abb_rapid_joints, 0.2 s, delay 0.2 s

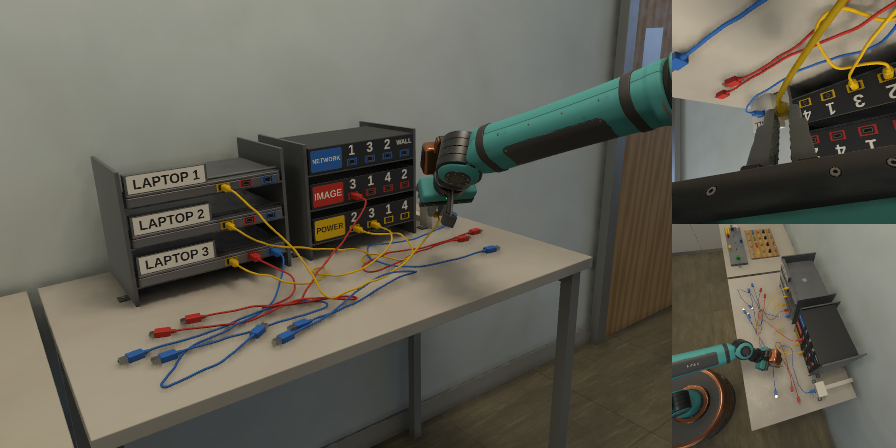R joints -20 -6 117 -49 37 68, 701 123 117, 72 -23 -65, 29 96 -1, 12. Camera -329 789 471, 88 -37 -30, -40 -92 -5
MoveAbsJ [-20.0,-6.4,117.1,-49.5,37.3,68.4], vmax, fine, tool0;
g_MoveTo 11.8;

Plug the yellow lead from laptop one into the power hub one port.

MoveAbsJ [-12.2,0.5,112.8,-17.0,17.5,20.2], vmax, fine, tool0;
g_MoveTo 0.0;
